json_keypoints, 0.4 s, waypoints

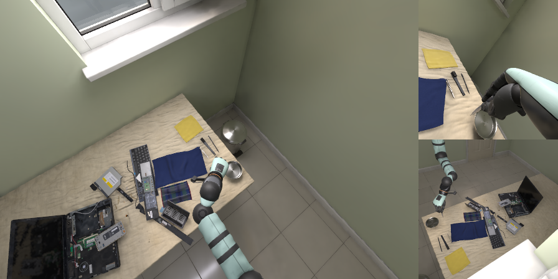R 378 -176 950, 8 -11 -99, 55 -83 14, 0, tips 16 39 124, 21 53 125, 5 53 125, -12 43 55, -28 40 51. Base. Camera 246 -34 1777, 30 -22 -93, -59 -81 0
{"arm": {"points": [368.3, -162.9, 1069.0, 373.0, -167.9, 948.7, 383.9, -184.5, 951.5], "thumb": [15.7, 39.3, 123.8], "index": [21.0, 53.4, 125.5], "middle": [5.0, 52.8, 124.9], "ring": [-11.8, 43.2, 55.2], "little": [-27.8, 40.2, 50.6]}, "base": [0.0, 0.0, 0.000]}

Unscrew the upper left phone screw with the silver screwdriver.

{"arm": {"points": [397.2, -84.1, 1084.1, 401.7, -88.9, 963.9, 412.2, -105.6, 966.6], "thumb": [18.8, 56.3, 117.1], "index": [20.0, 41.8, 120.5], "middle": [5.0, 46.0, 121.2], "ring": [-11.8, 43.2, 55.1], "little": [-27.6, 40.3, 50.5]}, "base": [0.0, 0.1, 0.000]}
